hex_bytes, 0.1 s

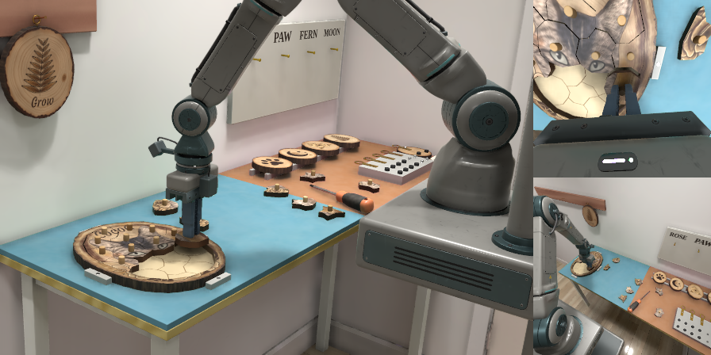R -113 503 1234, 0 100 0, 45 0 89, 9. Base. Camera 1331, 2 30 95, 100 -6 0

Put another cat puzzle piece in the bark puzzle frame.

80180381D800800800FEF800800800
